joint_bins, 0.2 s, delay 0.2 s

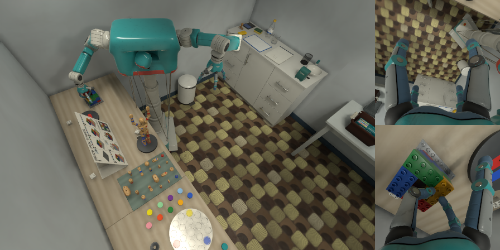R joints -52 27 23 113 44 -73 34, 16 -532 94, 0 0 -100, 52 -86 0, 13, tips 0 -15 122, 89 0 115, 0 12 122, -89 0 115. L joints 87 75 -51 95 -73 115 -46, 430 354 598, 0 -1 -100, -1 -100 1, 126, tips 0 73 123, 73 0 123, 0 -73 123, -73 0 123. Torso joints 645. Base. Camera 1167 39 1321, -52 15 -84, 17 98 7

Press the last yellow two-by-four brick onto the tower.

125 130 132 135 132 123 130 106 128 113 130 129 128 127 128 145 131 126 128 127 128 127 128 128 128 128 129 255 128 128 128 128 128 128 128 128 128 128 128 128 128 128 128 128
